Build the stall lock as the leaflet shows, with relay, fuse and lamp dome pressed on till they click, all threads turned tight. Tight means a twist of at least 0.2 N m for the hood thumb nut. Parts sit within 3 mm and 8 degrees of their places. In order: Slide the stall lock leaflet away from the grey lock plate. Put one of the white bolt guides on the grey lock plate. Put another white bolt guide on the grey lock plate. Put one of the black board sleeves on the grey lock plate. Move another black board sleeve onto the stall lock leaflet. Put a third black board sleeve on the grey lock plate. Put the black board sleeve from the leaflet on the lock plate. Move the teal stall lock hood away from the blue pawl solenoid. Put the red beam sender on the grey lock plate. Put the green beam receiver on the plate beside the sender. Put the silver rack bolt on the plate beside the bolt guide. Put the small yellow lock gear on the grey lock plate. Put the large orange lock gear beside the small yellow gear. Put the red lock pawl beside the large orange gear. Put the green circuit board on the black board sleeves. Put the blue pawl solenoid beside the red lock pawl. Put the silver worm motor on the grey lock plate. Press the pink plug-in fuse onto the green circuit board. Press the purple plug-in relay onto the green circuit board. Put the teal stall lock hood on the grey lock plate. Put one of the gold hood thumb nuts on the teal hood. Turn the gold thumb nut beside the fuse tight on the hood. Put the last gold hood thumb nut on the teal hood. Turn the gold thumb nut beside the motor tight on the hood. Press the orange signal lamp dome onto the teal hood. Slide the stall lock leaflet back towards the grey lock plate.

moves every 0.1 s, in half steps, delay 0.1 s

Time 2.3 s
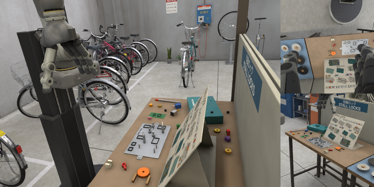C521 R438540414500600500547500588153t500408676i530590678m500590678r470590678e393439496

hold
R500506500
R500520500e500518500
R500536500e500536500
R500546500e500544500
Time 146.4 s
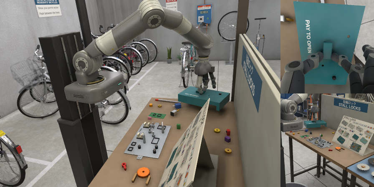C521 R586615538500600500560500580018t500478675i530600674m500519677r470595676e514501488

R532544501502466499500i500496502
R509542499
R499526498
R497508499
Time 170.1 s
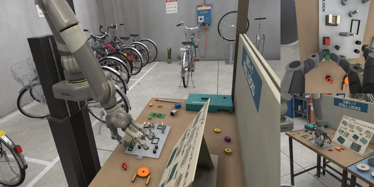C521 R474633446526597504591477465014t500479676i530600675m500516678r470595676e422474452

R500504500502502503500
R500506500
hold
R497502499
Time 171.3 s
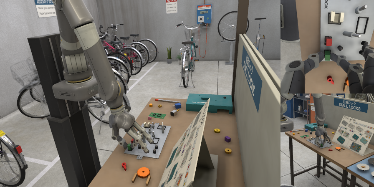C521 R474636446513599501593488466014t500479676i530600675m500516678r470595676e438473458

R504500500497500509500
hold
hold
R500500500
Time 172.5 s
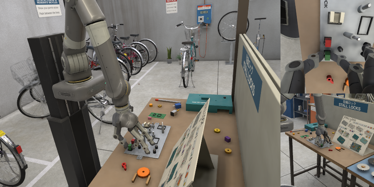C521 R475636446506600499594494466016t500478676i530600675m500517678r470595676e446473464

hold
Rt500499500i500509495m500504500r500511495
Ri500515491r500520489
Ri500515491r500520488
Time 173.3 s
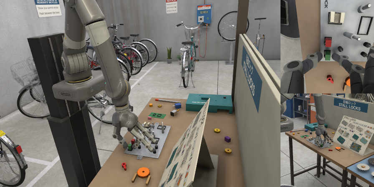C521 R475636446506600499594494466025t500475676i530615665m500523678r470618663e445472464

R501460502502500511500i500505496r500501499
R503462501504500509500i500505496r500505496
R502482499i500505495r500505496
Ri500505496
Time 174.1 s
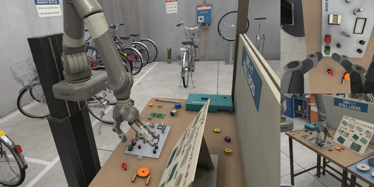C521 R475628446500600500594500466025t500475676i530624658m500523678r470623658e442468468

Rt500456506m500544505
Rt500441500m500556500
Rt500452496m500550495
hold
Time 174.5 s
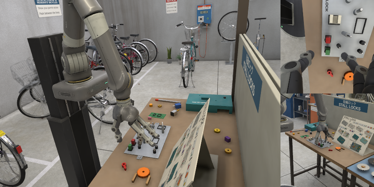C521 R475628446500600500594500466097t500440683i530624658m500561684r470623659e442468468

Rt500484495m500513496
hold
Rt500494498
R500486500t500505499i500501499m500492500r500502498
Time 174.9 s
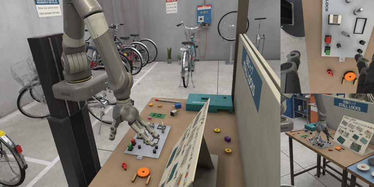C521 R475628446500600500594500466153t500410677i530624658m500590678r470623659e442468468

R500460500t500510499m500489500
R503452515500496500500t500510499m500489499
R506466542500488500500t500509499m500490499
R512486571500478500500t500507499m500489499
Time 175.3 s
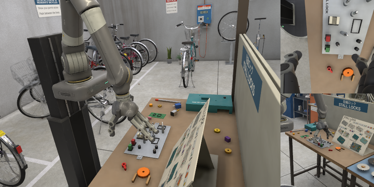C521 R475622446500600500594500466141t500417677i530623659m500581679r470622659e438464473

R518502598500470500500t500507500m500488500
R522510612500468500500t500507499m500488500
R527512616500466500500t500507500m500487501
R533514614501464497500t500507500m500487500
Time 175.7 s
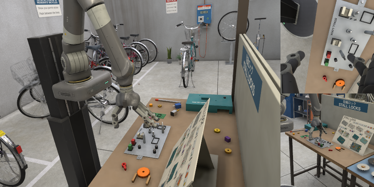C521 R479620467500600500599500487116t500426676i530623659m500566678r470622659e441461482

R540514613501464497500t500508500m500488500
R546514608502466499500t500509500m500488500
R551514605502466499500t500509500m500488493
R556514602502464499500t500510500m500488489
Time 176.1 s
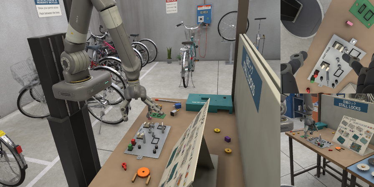C521 R486623489501600499599499511097t500433676i530623659m500552678r470622659e451462493

R561514601502464499500t500510500m500487483
R561514601502464499500t500510500m500489488
R562514600502464499500t500510499m500490493
R564512599502466499500t500511493m500490498
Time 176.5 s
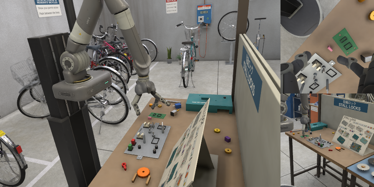C521 R500627515502600500591499540066t500445676i530623659m500534662r470622659e463466502

R564512599503466498500t500512488m500494499
R563514597502464496500t500512484m500494499
R563514597502464496500t500512487m500496500
R564512599502466499500t500510492
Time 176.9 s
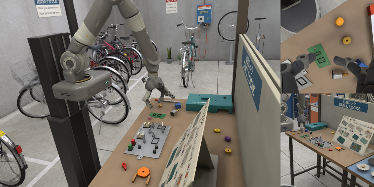C521 R514630537502600502577498564042t500460666i530623659m500525660r470622659e473473510

R566512598502466499500t500507497
R563514593502466499500t500506500
R554514584501470497500t500505501
R540516562502478496500t500503501m500499500
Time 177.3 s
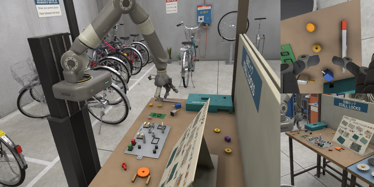C521 R526632556501600503560497580030t500469657i530623659m500522660r470622659e484484518

R525520539503486498500t500505499i500500499m500493497r500501499
R511518517502494499500t500503500i500502498m500500499r500502498
Rt500504498i500501499m500494497r500501499
R500500500t500501500i500505496m500503501r500504496
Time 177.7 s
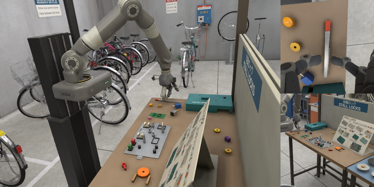C521 R534637568501600503547496588021t500474658i530620661m500518659r470621660e489491522

hold
Rt500500501m500504502
R500506500i500501499r500505496
R500514500r500503497
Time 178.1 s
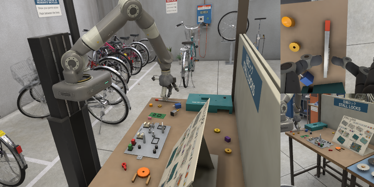C521 R534637568502600504548496588022t500476658i530625657m500521659r470621660e489491522

R500520500r500503497
R499522498r500501499
R499522498
R500518500
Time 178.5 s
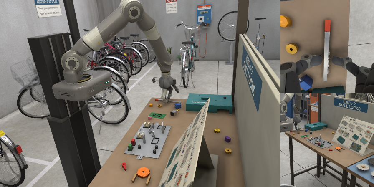C521 R534641568502600504548496588023t500476658i530624657m500522660r470625657e491493523

R500514500
hold
hold
Rt500503501m500496500
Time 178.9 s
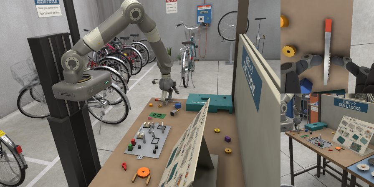C521 R534643568502600503548496588022t500476657i530624657m500522660r470625657e492495524

Rt500504501m500495500
hold
Rt500504500m500495500
Rm500495500
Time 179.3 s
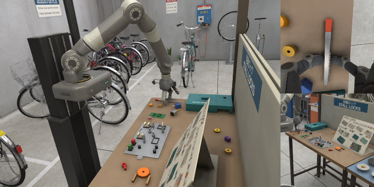C521 R534643568502600503548496588015t500479657i530624657m500517660r470625657e492495524

Rt500503500m500500501
Rt500499500m500497499
Rt500504498i500496503m500491495r500495504
Rt500508495i500493506m500484490r500493506
Rt500510495i500493506m500483489r500493506
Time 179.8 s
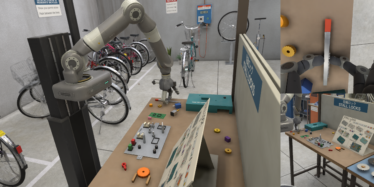C521 R534644568502600503548496588010t500481657i530622659m500514660r470623659e492495524

Rt500511495i500492506m500483490r500492506
R500498500i500492506m500483491r500492506
R500492500i500492506r500492506
R499470498500504500500i500492505r500492505
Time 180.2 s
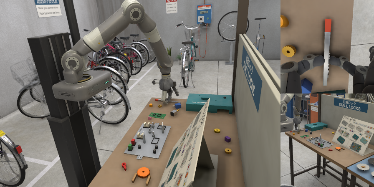C521 R534644568502600504548496588008t500482656i530614665m500513659r470615665e492495524

R497444492502508499500i500492505r500492505
R492416481502520499500i500493504r500492505
R488400467500536500500i500492504r500492505
R484408446497558502500
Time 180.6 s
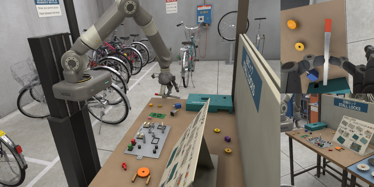C521 R533630565503600504558495582008t500482657i530604672m500513660r470604672e486487521

R480430425495578503500i500494503
R478460407494588509500i500494502
R474482398493592514500
R466494396493590519500
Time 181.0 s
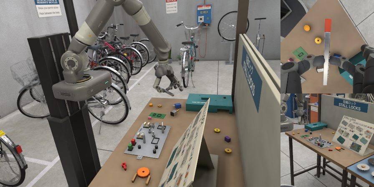C521 R529617548500600499594500535008t500482656i530596676m500513660r470600675e473473517

R455492401494586520500
R446482402498586516500
R444474403502590511500
R446466406505592504500
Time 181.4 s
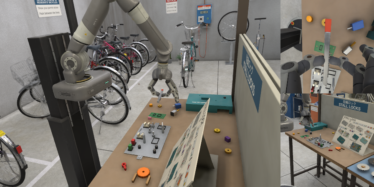C521 R518614526487599502594512468008t500482656i530594676m500513660r470599675e468469511

R450464408503592498500
R450462408500582496500
R447464408497564492500
R446488416496514491500
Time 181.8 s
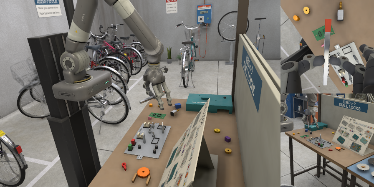C521 R507606505494599510555512417008t500482656i530594676m500513660r470599675e453461505

R448520427493462490500
R460560442496438498500
R472590456500436507500
R482600464501440509500
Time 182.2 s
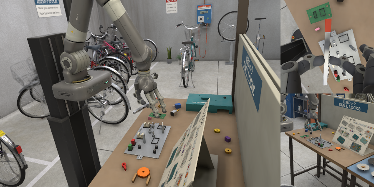C521 R497614491496600508575508434008t500482656i530594676m500513660r470599675e448459499

R484592472501448509500
R486572483500462507500
R492550488498476504500e542538480
R497524492497488502500
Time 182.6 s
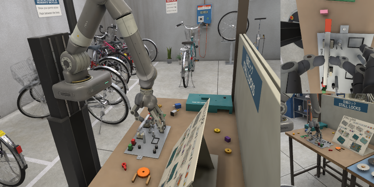C521 R494633485487599506592514464008t500482657i530594676m500513660r470599675e465472488

R499506498
hold
hold
Ri500508496m500482489r500507496
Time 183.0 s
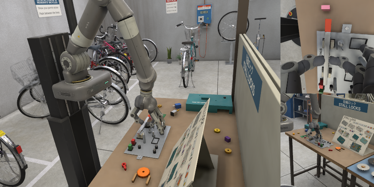C521 R494635484488599504593513466008t500482657i530594676m500513660r470599675e467474487

Ri500512494r500511493
Rr500511493
Ri500511494r500511493
Ri500511493r500511492
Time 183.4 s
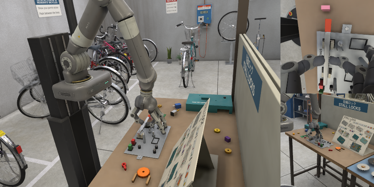C521 R494635484487599504593513466008t500482657i530604671m500513660r470609669e468474487

Ri500511493r500510492
Ri500511493
Ri500510492r500509493
hold
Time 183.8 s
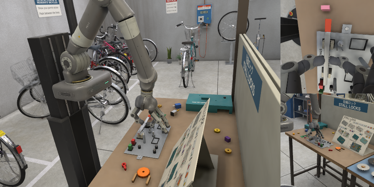C521 R494635484487599504593514466008t500482657i530617663m500513660r470620660e468474487

hold
R499502498503500501500
R499504498
R499506498
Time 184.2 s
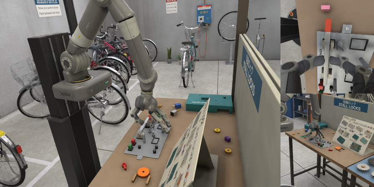C521 R494635484486599506593515466008t500482657i530622658m500513660r470626656e468474487

R501504502
R503502501
hold
R502500499
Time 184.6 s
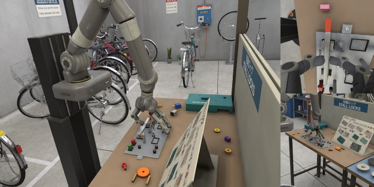C521 R494636484486599506593515466008t500482657i530622658m500513660r470626656e469475486

R502500499500500496500
R500502500496500491500
R497504499494500487500
R498506501494500483500
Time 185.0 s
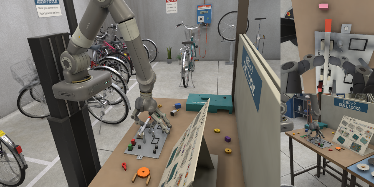C521 R494637484491600504594510466008t500482657i530622658m500513660r470626656e469475486

R497508502494500483500
R497508502496500486500
R497506499497500492500
R500504500498498497500
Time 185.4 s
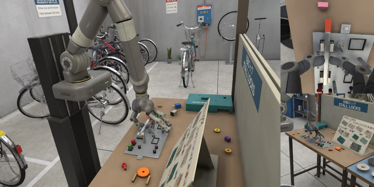C521 R494639484502600500594498466008t500482657i530622658m500513660r470626656e469474489

R500502500
hold
hold
R500500500t500508496i500502499m500486492
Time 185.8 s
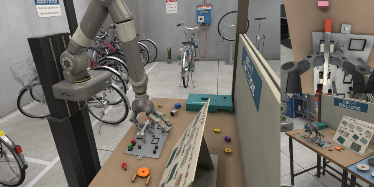C521 R494640484503600500594497467008t500482657i530622658m500513660r470626656e469474490

R500500500t500503499i500501500m500495498
Rt500499500i500499500m500501500
Rt500498500i500498501m500502500
Rt500497499m500503499
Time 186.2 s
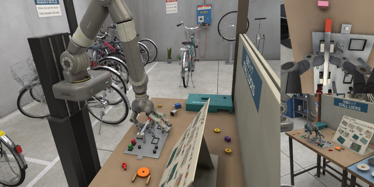C521 R494640484503600499594497467011t500481657i530622658m500515660r470626656e470474490

Rt500496499m500503499
Rt500487502i500502499m500513500r500500501
Rt500490501i500501500m500511500
Rt500494501i500500501r500499501
